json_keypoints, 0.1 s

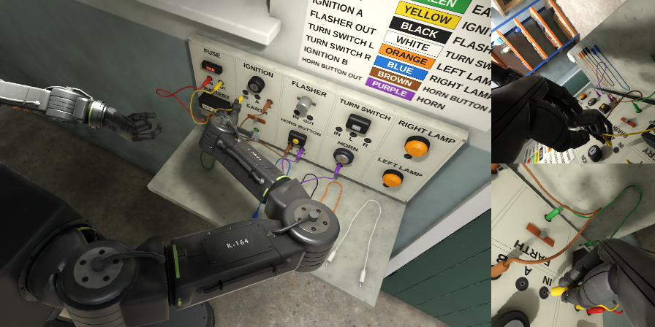R 598 -103 220, 98 20 3, -3 31 -95, 2, tips 8 29 105, 21 40 105, 6 47 106, -8 36 47, -18 35 42. L 432 39 245, 87 -42 -24, 48 84 25, 22, tips 13 -22 105, 20 -56 106, 5 -57 105, -8 -34 56, -18 -33 50. Base. Camera 85 -420 868, 47 27 -84, 48 -88 -1
{"right": {"points": [480.9, -127.4, 216.0, 598.7, -106.6, 230.0, 598.0, -99.9, 209.3], "thumb": [8.4, 28.9, 105.3], "index": [20.8, 39.8, 104.7], "middle": [6.3, 46.7, 105.9], "ring": [-8.2, 36.1, 46.6], "little": [-18.3, 35.2, 42.2]}, "left": {"points": [327.6, 89.6, 273.9, 442.3, 56.4, 250.3, 422.4, 21.2, 239.9], "thumb": [12.6, -22.1, 104.9], "index": [20.3, -56.3, 105.8], "middle": [5.4, -56.6, 104.8], "ring": [-8.1, -33.6, 55.8], "little": [-18.0, -32.9, 49.9]}, "base": [0.0, 0.0, 0.000]}

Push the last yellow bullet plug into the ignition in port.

{"right": {"points": [481.0, -127.2, 216.1, 598.9, -106.1, 229.2, 598.2, -99.9, 210.2], "thumb": [13.3, 43.2, 101.3], "index": [18.2, 34.8, 102.7], "middle": [5.4, 39.6, 102.7], "ring": [-8.3, 36.3, 46.4], "little": [-18.1, 35.2, 42.2]}, "left": {"points": [327.9, 89.5, 273.6, 442.7, 56.4, 250.1, 422.7, 21.0, 239.6], "thumb": [12.5, -22.2, 104.9], "middle": [5.4, -56.7, 104.8], "ring": [-8.1, -33.6, 55.9], "little": [-17.9, -32.9, 49.9]}, "base": [0.1, 0.0, 0.000]}
